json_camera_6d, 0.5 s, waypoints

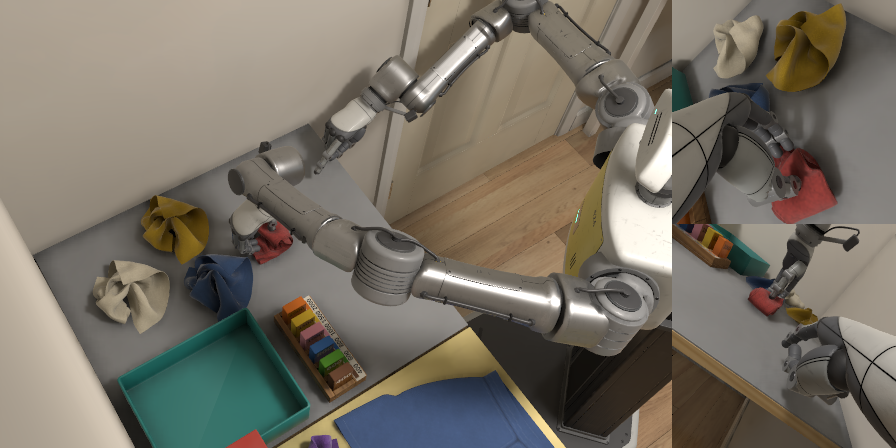R -1 -151 1843, -32 66 68, -72 29 -63, 0, tips 27 86 101, 32 119 131, 5 44 71, -10 41 63. L -160 17 1698, 22 38 90, 85 -53 2, 31, tips 15 -27 134, 25 -74 135, 6 -75 135, -11 -75 132. Base. Camera 1504, 6 -52 -85
{"right": {"position": [-0.001, -0.151, 1.843], "rotation": [0.612, 0.691, -0.384, -0.721, 0.289, -0.629], "gripper": 0.000, "thumb": [0.027, 0.086, 0.101], "index": [0.032, 0.119, 0.131], "middle": [0.005, 0.044, 0.071], "ring": [-0.010, 0.041, 0.063]}, "left": {"position": [-0.160, 0.017, 1.698], "rotation": [-0.484, -0.760, 0.434, 0.848, -0.530, 0.017], "gripper": 0.031, "thumb": [0.015, -0.027, 0.134], "index": [0.025, -0.074, 0.135], "middle": [0.006, -0.075, 0.135], "ring": [-0.011, -0.075, 0.132]}, "base": [0.000, 0.000, 0.000]}

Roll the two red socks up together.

{"right": {"position": [-0.001, -0.151, 1.843], "rotation": [0.612, 0.691, -0.384, -0.721, 0.289, -0.630], "gripper": 0.000, "thumb": [0.028, 0.086, 0.102], "index": [0.032, 0.119, 0.131], "middle": [0.006, 0.043, 0.070], "ring": [-0.010, 0.041, 0.063]}, "left": {"position": [-0.164, 0.020, 1.697], "rotation": [-0.483, -0.760, 0.434, 0.874, -0.396, 0.280], "gripper": 0.034, "thumb": [0.015, -0.026, 0.134], "index": [0.025, -0.076, 0.135], "middle": [0.006, -0.077, 0.135], "ring": [-0.011, -0.076, 0.132]}, "base": [0.000, 0.000, 0.000]}
